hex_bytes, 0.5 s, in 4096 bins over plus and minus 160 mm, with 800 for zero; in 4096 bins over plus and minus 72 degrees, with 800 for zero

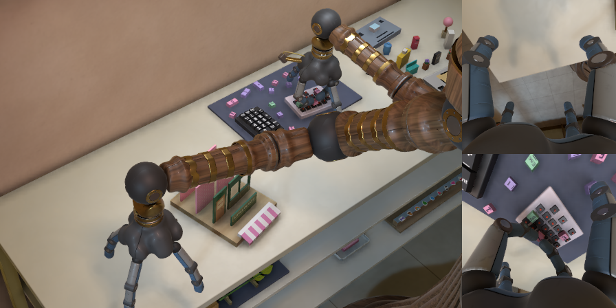R 296 1424 1618, 0 100 0, 84 0 54, 10, tips 0 -15 162, 125 0 173, 0 14 162, -131 0 170. L -131 1312 921, 0 100 0, 39 0 92, 195, tips 0 110 179, 110 0 179, 0 -110 179, -110 0 179. Base. Camera 1469, 2 72 70, 100 -3 0

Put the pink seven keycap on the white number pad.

8078008408018067FBEE88007E380B7BE80082980082F80D864800845800800800800800800000800800800800800800800800800800800800800800800
